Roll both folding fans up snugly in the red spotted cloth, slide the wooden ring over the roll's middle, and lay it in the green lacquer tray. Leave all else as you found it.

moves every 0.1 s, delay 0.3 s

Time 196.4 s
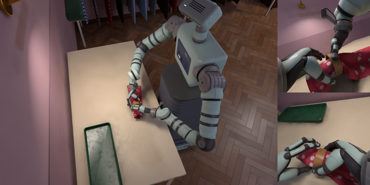C554 R496769419554558439420557483058t513504605i517574606m503575605e508733523 L498769411447573543583556505070t513502604i518420606m503419605e586729339

hold
L499499500501498493500t500494500i500503499m500506500
L499499500502497486500t500489500i500509499m500511500
L500499500502496484500t500488500i500511500m500512500e478484492
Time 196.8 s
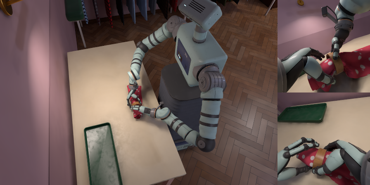C554 R496769419554558439420557483058t513504605i517574606m503575605e508733523 L499769411447573543583556505070t513502604i518420606m503419605e586729339

L499499500502496484500t500488500i500513500m500512500
L499499500502496484500t500489500i500513500m500512500
L500499500502496484500t500489500i500512500m500512500
L500499500502496484500t500490500i500512500m500512500
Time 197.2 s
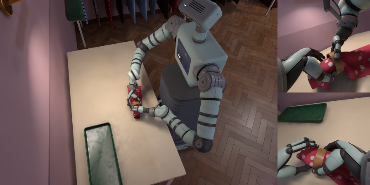C554 R496769419554558439420557483058t513504605i517574606m503575605e508733523 L498769411460581543591539511050t513492604i518429605m503430605e577723336

L499499500501497485500t500490500i500511500m500511500
L500499501501498491500t500490500i500506500m500505500
Lt500502500i500500499m500505500
Lt500492498i500505499m500505499
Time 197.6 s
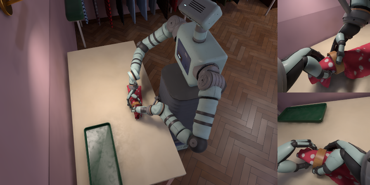C554 R496769419554558439420557483058t513504605i517574606m503575605e508733523 L498770411478587544597516518024t512481605i518443606m503444605e569718335

Lt501485495i499511497m501508497
Lt501482495i499512497
Lt500491498i500505499m500505499
Lt499499500i501500500m500502500
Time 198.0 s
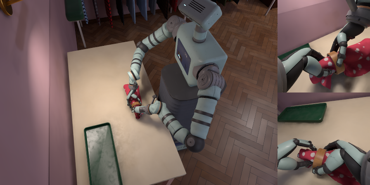C554 R496769419554558439420557483057t513504605i517574606m503575605e508733523 L498770411482588544598511519016t513477605i518449605m503448606e569718335

Lt499499500
Rt501526497i501484499 Li500501500m500503499
hold
hold
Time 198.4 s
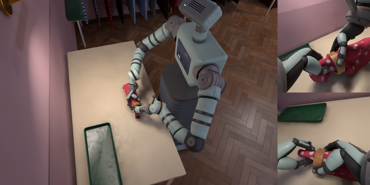C554 R496769419554558439420557483057t513505605i517574606m503575605e508733523 L498770411482588544598511519004t514470603i518455604m503450605e569718335

Lt499497499
Li500502499
hold
hold
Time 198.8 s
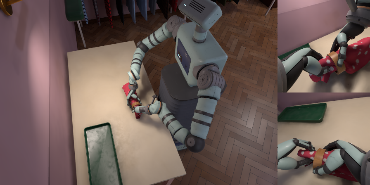C554 R496769419554558439420557483057t511505605i518574606m503576605e508733523 L498770411482588544598511519004t514470603i518455604m503451605e569718335

Li500501500
hold
hold
Rt504526497
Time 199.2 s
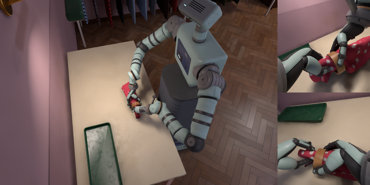C554 R496769419554558439420557483057t511505605i518574606m503576605e508733523 L498770411482588544598511519004t514470603i518455604m503451605e569718335

hold
hold
hold
hold
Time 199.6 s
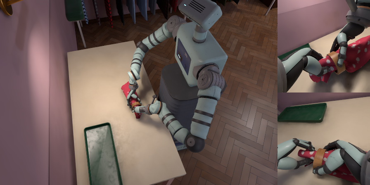C554 R496769419554558439420557483057t512505605i518574606m503576605e508733523 L498770411482588544598511519004t514470603i518455604m503451605e569718335

hold
hold
hold
hold
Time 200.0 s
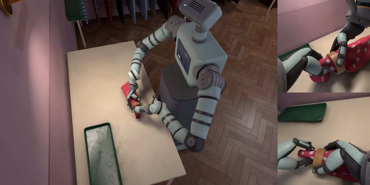C554 R496769419554558439420557483057t513505605i518574606m503576605e508733523 L498770411482588544598511519004t514470603i518455604m503451605e569718335

hold
R499497505499499504500
R498497510499499509500 L501500501500499500500
R497497512500498510500t501526496i499484499 L501500501500498500500
R497496512500498510500 L501500501499498500500
R498497512500498510500 L501500501500498500500
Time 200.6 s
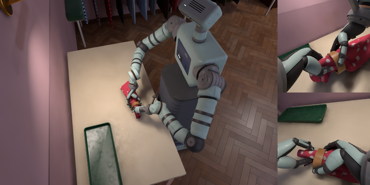C554 R496769420551561439416552482058t513505605i518574606m503576605e509733525 L498770411481588544597511520003t514469603i518455604m503451605e569718335

R498498512500498510500 L501500500500498500500t500497499i500502499m500502499
R498497511499498510500t501527496i500483499m500489499 Lt500496499i500503499
R498497511499498510500 L501499501500499500500
R498498511500498510500 L501499501500498500500
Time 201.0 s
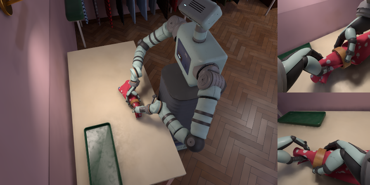C554 R494769425543568441410539479057t513505604i517574606m503576605e510734530 L498770410480588543597511523002t513469603i518455604m503453604e569719335

R498497511500498510500 L501499501500498500500t500496499m500502500
R498497511500498510500 L500499501500498500500
R498498511500498510500 Li499503499
R497498511500498510500 L501499500500499500500t500495499i499504499m500502499
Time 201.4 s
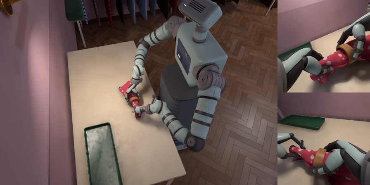C554 R492768430534574442406524476057t513505605i517574606m503576605e513734535 L498771411480588543596510525001t513468603i518455604m503453604e570720336

R498498510500498509500 L502499500500498500500
R499498507500499506500 Lm500502499e498500500
L501499501t500494498i500505498m500502499
hold
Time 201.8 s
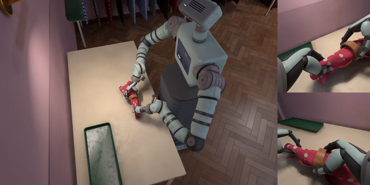C554 R491768434525578443404510473057t513505605i517574606m503575605e515734540 L498771411479588543596510527001t513468603i517455605m503454604e570721337

R501498500
hold
hold
L501499500
R501499500 L501499499
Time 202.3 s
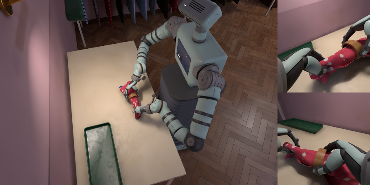C554 R490768435523579443404508473057t513505605i517574606m503575605e516734540 L498771411478588543596510527000t513468603i518455605m503454604e569721336

hold
hold
L501498501
hold
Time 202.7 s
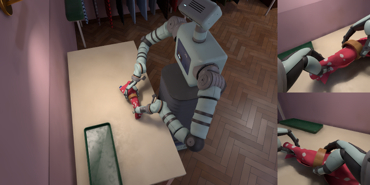C554 R491768435523579443404508473057t513505605i517574606m503575605e516735540 L498771410478588543596510527000t513468603i518455605m503454604e570721336

R503500501 L502499501
R507504502 L504501501
R509506503 L505501502
R510507503 L505501502m501502500
R509507503 L505502502
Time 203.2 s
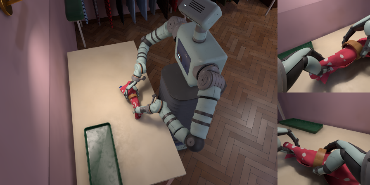C554 R492769435523579443404509473057t513505605i517574606m503575605e517735540 L499771411478588543596510527000t513468603i518456605m503454604e570721336

R506505502 L505502502
R504503502 L504501501m500502499
hold
hold
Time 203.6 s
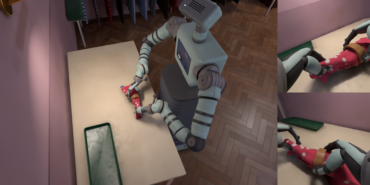C554 R495772436523579443404508473057t513505605i517574606m503575605e520737541 L501773411478588543596510527000t513468603i518456605m504455605e571723337

hold
hold
R500495503499500502500 L501497501
R499491507499500504500 L501496501t500495499i500504499m500501500
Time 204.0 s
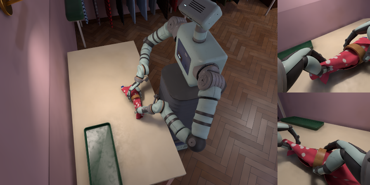C554 R495773436523579443404508473057t513505605i518574606m503576605e520737542 L501773411478588543596510527000t513468603i518456605m504455604e572723337

R498490509498500505500 L501495501
R498493510498500506500 L501495500
R498495512498500507500 Lt500494498i499505498m500502499
R497497512498500508500 Lm500503499
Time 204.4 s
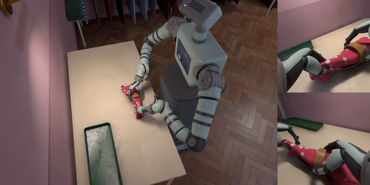C554 R495771438520579442404504473057t513505605i518574606m503576605e522737544 L501772411478588543596510527000t513468604i518456605m504455605e572722337

R497498513497500508500 Lt500493498i499506498
R497498513497500508500
R497498512498500508500
R497498512498500508500 Lt501492497m500503499
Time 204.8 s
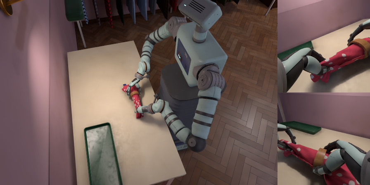C554 R493770443512579439404493472057t513505605i518574606m503576605e526737550 L501771411478588543596510527000t513468604i517456605m504456605e572722336

R498498512498500508500 Li500506498
R498498513498500508500e511498511
R497499513497500508500e512498510
R498499512497500507500
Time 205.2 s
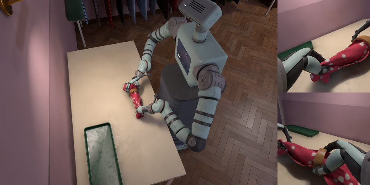C554 R491769448502577437406481473057t513505605i518574606m503575605e532737555 L501772411478588543596510527000t513468604i517456605m504456605e572722336

R499499507499500505500
hold
R501498500
hold
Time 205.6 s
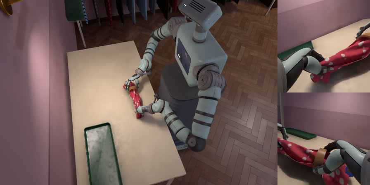C554 R489769453494575434409470473057t513505605i518574606m503575605e536736558 L501771411478588543596510527000t513469604i518456605m504456605e572722336

hold
L501498501
R501500501 L501499501
R501504501500500498500 L501501501
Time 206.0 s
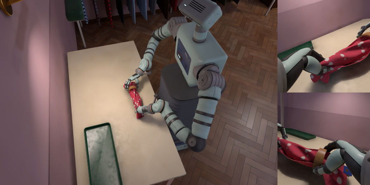C554 R489769453493575434409469473057t513505605i518574606m503575605e536736558 L501772411478588543596510527000t513469604i518456605m504457605e572722336

R502507500501500497500 L501503501
R502507500501500497500 L501504502
R502505501501500497500 L501503502
R501502501 L501501501
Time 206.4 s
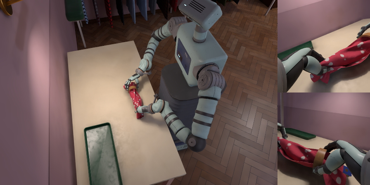C554 R489771453495575434408471473057t513505605i518574606m503575605e536736558 L501772411478588543596510527000t513469604i518456605m504457605e572723337

hold
R501500500 Lt500494499i499504499m500501500
Lt500497499i499503499m500500501
Lm500501500
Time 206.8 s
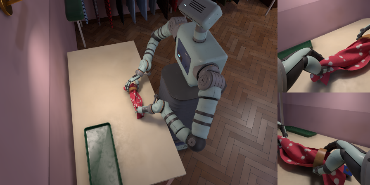C554 R490773454497576435407474473057t513505605i518574606m503576605e536736558 L501774412478588543596510527000t513469604i518456605m504457605e572724337

Lt500496499
Lt500495499i500503499
L500499499
hold
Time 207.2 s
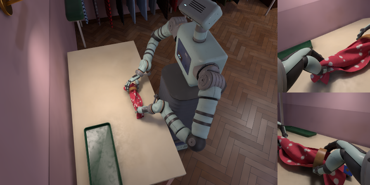C554 R490773454497576435407474473057t513505605i518574606m503576605e536736558 L501774412478588543596510527000t513470604i517457605m504457605e572724337

hold
hold
R501498500 L501499501
hold
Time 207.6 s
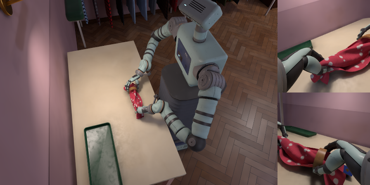C554 R490773454497576435407474473057t513505605i518574606m503576605e536736558 L501774412478588543596510527000t513469605i518456606m504457605e572723337

hold
hold
Rt501526497
Rt500513500i500492500m500495500 Lt499500500i500499500m500496501
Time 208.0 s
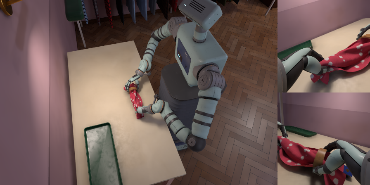C554 R490773453497576435407474473057t513505605i518574606m503576605e536736558 L501774412478588543596510527000t513469605i518456606m504457605e572724337

Rt500499500i500501500m500501500 Lt499516502i501481503m499482503
Lt500533501i500465501m500467502
Rt500499500i500502500m500502500 Lt500535499i500464499m500465500
Rt500499500i500502500m500502500 Li499474497m501470498
Rt500497500i500503500m500503500 Lm500481497
Rt500491500i500508500m500508500 Lm500492499
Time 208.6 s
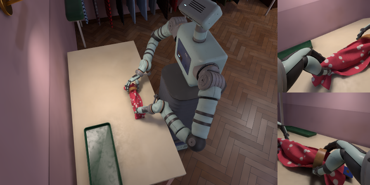C554 R490773453497576435407474473061t513503605i518576606m503577605e536736558 L501774412478588543596510527042t512489607i518433608m503436608e572724337

Rt500493500i500507500m500505500 Lm500499500
Ri500503500
hold
hold
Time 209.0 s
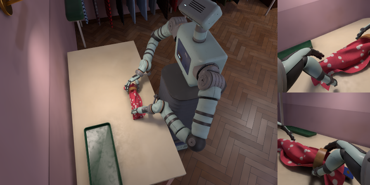C554 R490773453497576435407474473073t513497605i518582606m503582606e536736558 L501774412478588543596510527080t512506604i517415605m504413605e572724337

hold
R501494503
R501487507
R495483513498499498500 L501493500
R485484520496498496500 L501485500
